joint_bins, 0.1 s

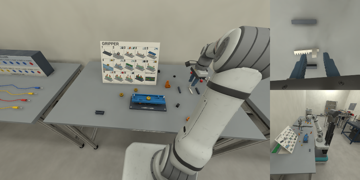R joints 23 21 97 0 62 -117, 541 -205 63, 0 0 -100, 100 7 0, 35. Torso joints 328. Base. Camera 3 157 524, 68 6 -73, 8 -100 0

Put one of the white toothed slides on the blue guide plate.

128 129 130 128 124 128 82 128 128 128 128
